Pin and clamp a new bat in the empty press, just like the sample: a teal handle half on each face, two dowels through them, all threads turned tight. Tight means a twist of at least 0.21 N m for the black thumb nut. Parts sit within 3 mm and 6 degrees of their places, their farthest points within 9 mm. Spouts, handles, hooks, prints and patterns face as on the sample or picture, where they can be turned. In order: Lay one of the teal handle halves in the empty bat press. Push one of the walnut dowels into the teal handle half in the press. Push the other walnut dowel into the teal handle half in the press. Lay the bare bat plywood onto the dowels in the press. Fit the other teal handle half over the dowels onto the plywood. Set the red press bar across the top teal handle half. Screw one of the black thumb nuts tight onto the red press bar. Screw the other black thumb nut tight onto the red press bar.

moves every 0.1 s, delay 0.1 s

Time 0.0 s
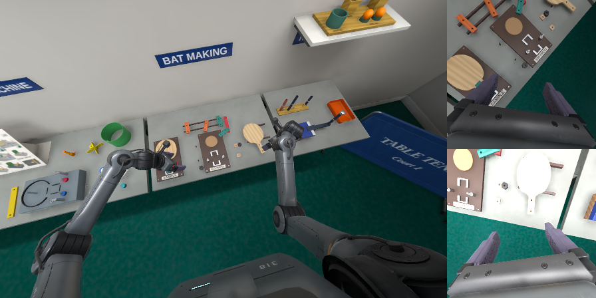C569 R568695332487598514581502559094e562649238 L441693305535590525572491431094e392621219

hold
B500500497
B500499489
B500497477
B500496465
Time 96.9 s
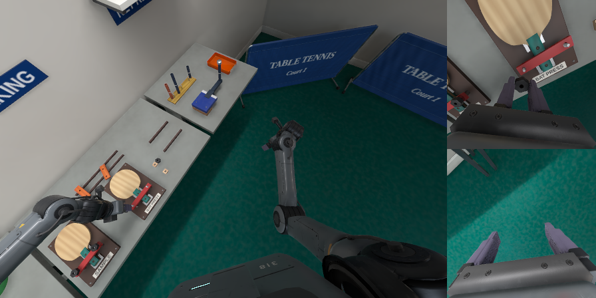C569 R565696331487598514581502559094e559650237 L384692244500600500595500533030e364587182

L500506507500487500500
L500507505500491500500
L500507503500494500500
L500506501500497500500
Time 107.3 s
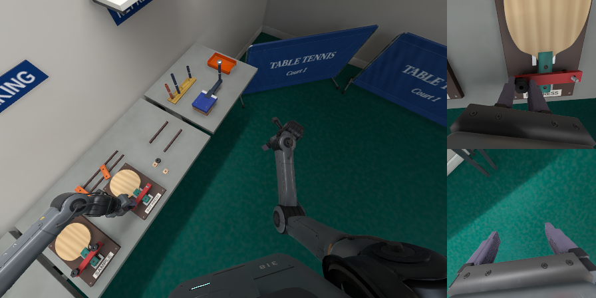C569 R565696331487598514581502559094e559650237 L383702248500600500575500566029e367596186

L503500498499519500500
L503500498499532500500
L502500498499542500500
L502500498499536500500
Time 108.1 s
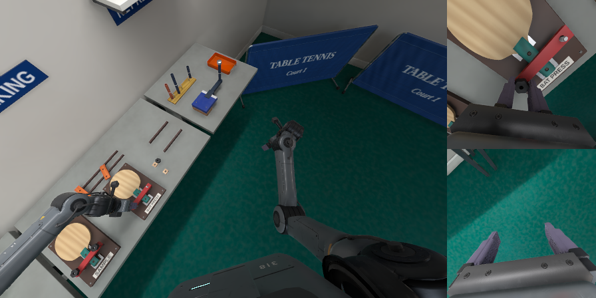C569 R565696332487598514581502559094e559650237 L384702248500600500600500494029e366595187

L501500498500520500500
L501500498500532500500
L501500498499544500500
L501500498499550500500
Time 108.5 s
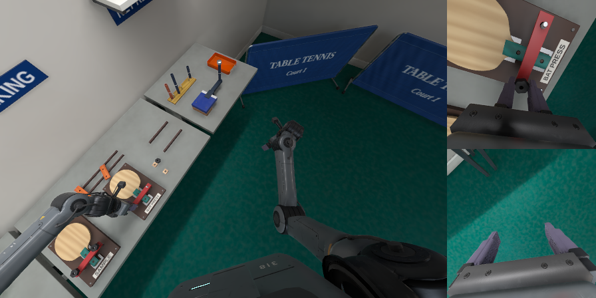C569 R565696331487598514581502559094e559650237 L384702248500600500589500454029e366594187

L501500498500550500513
L500500498500545500500e498494503
L500500499499537500500
L500500499500522500500
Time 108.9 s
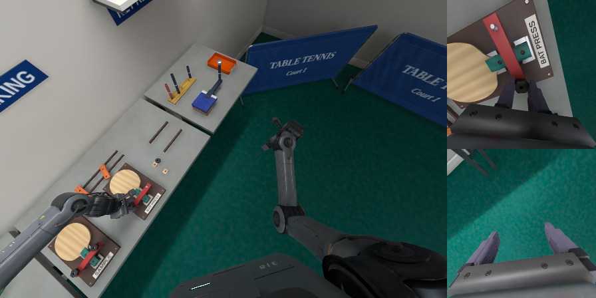C569 R565696331487598514581502559094e559650237 L384702248500600500538500407036e366593188

L500500500500505500500
L500500500500485500500
L500500501500469500500
L500500500500458500500
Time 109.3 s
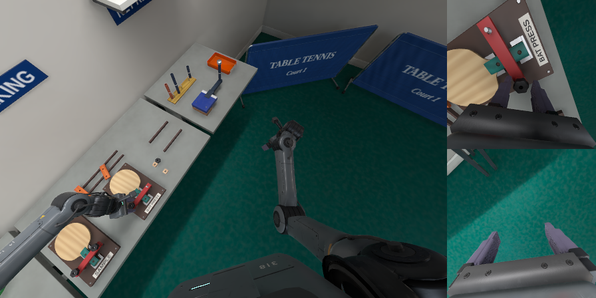C569 R565696331487598514581502559094e559650237 L384702248501600500541500409042e366592188

L500500500500451501500
L500500499500448501500
L500500500500448500500
L500500500500448500500
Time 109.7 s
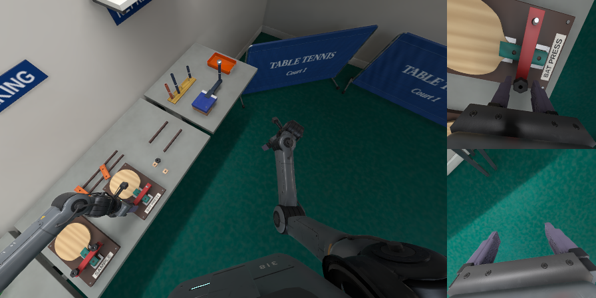C569 R565696331487598514581502559094e559650237 L384702247500600500592500461042e366594188

L500500500500448500500
L500500500500448500500
L500500500500447500500
L500500500500447500500
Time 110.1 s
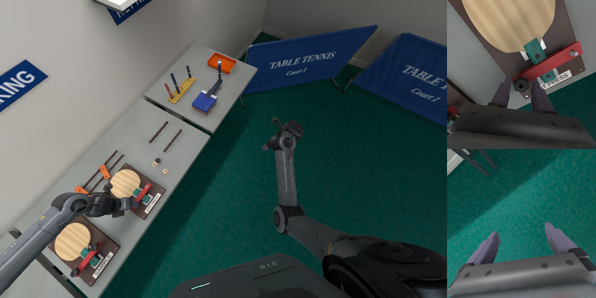C569 R565696331487598514581502559094e559650237 L384702248500600500592500538042e366595187

L500500500500448500500
L500500500500448500500
L500500500500448500500
L500500500500448500500
